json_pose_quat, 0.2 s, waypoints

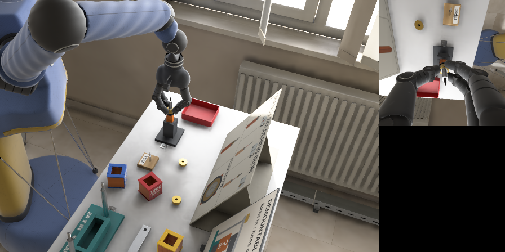R 562 -306 138, -1 -1 -100, -89 46 0, 6, tips 0 -14 176, 15 15 177, -15 15 177. Camera 409 -1487 1182, 13 71 -69, 99 -13 5
{"arm": {"position": [0.562, -0.306, 0.138], "rotation": [0.006, 0.519, -0.855, 0.002], "gripper": 0.006, "thumb": [0.000, -0.014, 0.176], "index": [0.015, 0.015, 0.177], "middle": [-0.015, 0.015, 0.177]}}

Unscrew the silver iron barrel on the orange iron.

{"arm": {"position": [0.562, -0.305, 0.138], "rotation": [0.005, 0.685, -0.729, 0.000], "gripper": 0.000, "thumb": [0.000, 0.008, 0.165], "index": [0.015, -0.002, 0.170], "middle": [-0.015, -0.002, 0.170]}}
